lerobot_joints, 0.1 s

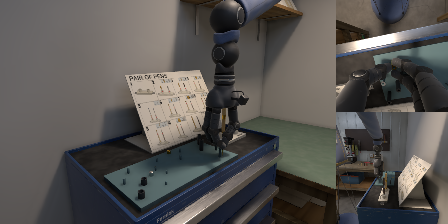R joints 110 40 -122 130 -66 0 110, 573 -187 65, 0 0 -100, 41 91 0, 0, tips 0 -11 177, 15 9 178, -15 9 177. Torso joints 820. Base. Camera 304 400 312, 62 -75 -23, -77 -63 -2
{"j1.pos": 109.8, "j2.pos": 39.5, "j3.pos": -121.8, "j4.pos": 129.9, "j5.pos": -66.1, "j6.pos": -0.3, "j7.pos": 110.1, "grip.pos": 0, "thumb_x.pos": 0.0, "thumb_y.pos": -10.7, "thumb_z.pos": 176.9, "index_x.pos": 15.2, "index_y.pos": 9.1, "index_z.pos": 178.0, "middle_x.pos": -15.2, "middle_y.pos": 8.9, "middle_z.pos": 177.4, "t1.pos": 819.6, "forward.pos": 0.0, "left.pos": 0.0, "turn_left.pos": 0.0}

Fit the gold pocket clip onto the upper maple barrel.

{"j1.pos": 110.0, "j2.pos": 39.5, "j3.pos": -121.6, "j4.pos": 130.0, "j5.pos": -66.3, "j6.pos": 0.1, "j7.pos": 110.2, "grip.pos": 0, "thumb_x.pos": 0.0, "thumb_y.pos": -7.5, "thumb_z.pos": 175.9, "index_x.pos": 15.2, "index_y.pos": 7.2, "index_z.pos": 177.5, "middle_x.pos": -15.2, "middle_y.pos": 8.2, "middle_z.pos": 177.0, "t1.pos": 819.7, "forward.pos": 0.0, "left.pos": 0.0, "turn_left.pos": 0.0}
